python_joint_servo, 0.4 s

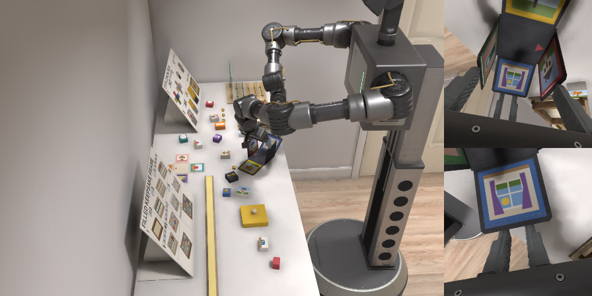R joints 83 26 -121 113 -61 -18 120, 404 -197 53, -1 0 -100, 81 -59 -1, 20. L joints 77 -1 -101 62 -60 21 30, 492 -77 103, -31 -42 -86, 81 -59 -1, 96. Torso joints 828. Base. Camera 604 1580 1321, 3 -80 -60, -100 -2 -2
right.servo_j([1.442, 0.451, -2.104, 1.971, -1.062, -0.320, 2.095])
right.gripper.move(0.020)
left.servo_j([1.340, -0.020, -1.762, 1.087, -1.042, 0.362, 0.522])
left.gripper.move(0.096)
torso.move(0.828)
base.move(0.000, 0.000, 0.000)

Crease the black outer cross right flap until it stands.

right.servo_j([1.478, 0.446, -2.043, 1.975, -0.971, -0.353, 2.069])
left.servo_j([1.337, -0.022, -1.762, 1.089, -1.038, 0.355, 0.523])
torso.move(0.826)
